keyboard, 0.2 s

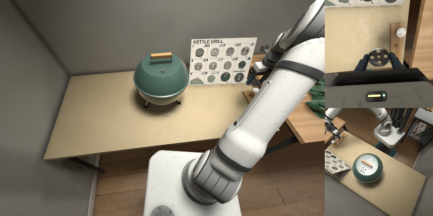R 499 545 522, 1 100 0, 99 -1 11, 61. Camera 1490, 0 84 55, 100 0 0

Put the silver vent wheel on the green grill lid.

> a41 r24 w10 x10
